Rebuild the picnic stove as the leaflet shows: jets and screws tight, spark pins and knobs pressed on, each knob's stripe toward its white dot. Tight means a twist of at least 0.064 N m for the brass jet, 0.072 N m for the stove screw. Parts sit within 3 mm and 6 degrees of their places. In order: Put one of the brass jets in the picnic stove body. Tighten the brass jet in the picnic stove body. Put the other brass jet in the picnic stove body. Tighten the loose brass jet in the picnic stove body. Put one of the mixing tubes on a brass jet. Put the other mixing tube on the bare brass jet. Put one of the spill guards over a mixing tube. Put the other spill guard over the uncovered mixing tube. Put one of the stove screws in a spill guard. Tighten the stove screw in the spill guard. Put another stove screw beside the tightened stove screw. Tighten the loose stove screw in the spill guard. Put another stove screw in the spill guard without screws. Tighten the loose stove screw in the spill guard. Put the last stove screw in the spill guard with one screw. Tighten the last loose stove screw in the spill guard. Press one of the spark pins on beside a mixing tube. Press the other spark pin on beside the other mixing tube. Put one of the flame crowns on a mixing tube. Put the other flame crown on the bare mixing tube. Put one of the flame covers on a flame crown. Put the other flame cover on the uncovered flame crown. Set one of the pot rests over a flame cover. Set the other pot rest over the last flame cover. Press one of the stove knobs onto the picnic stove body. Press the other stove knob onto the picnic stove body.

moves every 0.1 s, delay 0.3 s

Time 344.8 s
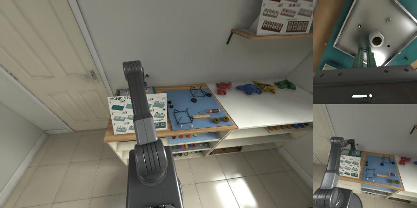C547 R469682459500600500569500428008e474578378 E494546

R501499499500560499500
R501499499500560500500
R501499499500560500500
R501499499500560500500
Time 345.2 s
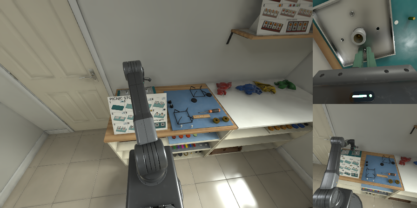C547 R469682459500600500488500401008e474577378 E494546

R501499499500560500500
R501499499501560500500
R501499499501560500500
R501499499500559500500
